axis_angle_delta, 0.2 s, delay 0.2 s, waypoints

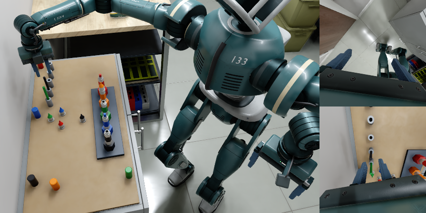R 464 -551 152, 0 0 -100, -94 34 1, 32. L 298 320 276, 0 0 -100, 0 -100 0, 110. Base. Camera 751 322 939, -48 -43 -77, -70 71 4

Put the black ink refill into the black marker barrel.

right position: 0.4 -0.7 -0.7; rotation: -0.55 -0.65 0.53 0.7
left position: 0.0 0.0 0.0
base: 0.0 0.0 0.0
